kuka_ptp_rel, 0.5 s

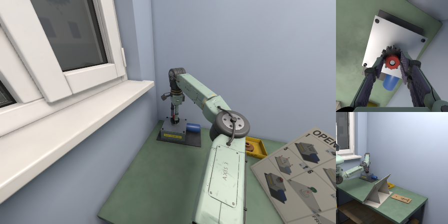R joints 17 106 -83 61 -79 104 -69, 831 165 152, 0 1 -100, 90 44 0, 38. Torso joints 604. Base. Camera 242 27 538, 82 26 -51, 30 -95 0

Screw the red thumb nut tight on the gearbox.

PTP_REL {A1 -0.39, A2 -1.32, A3 2.20, A4 -0.56, A5 -1.98, A6 1.62, A7 -63.95}
